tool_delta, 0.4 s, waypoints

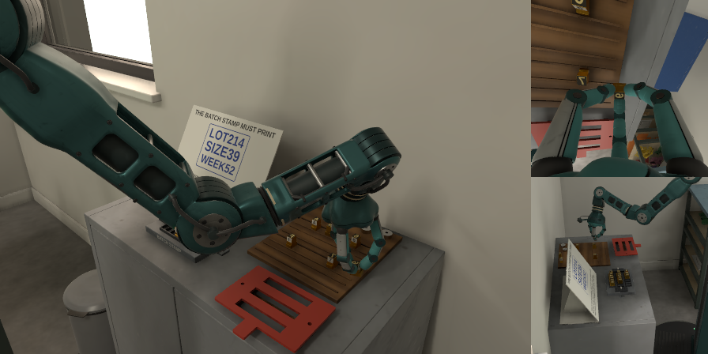R 166 471 606, 16 98 -8, 46 -14 -88, 14, tips 0 -17 153, 14 8 153, -11 6 151. Base. Camera 1426, 0 43 90, 100 0 0

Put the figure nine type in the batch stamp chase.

R447464479479551444486t500506498i493496497m503498499 B500500500
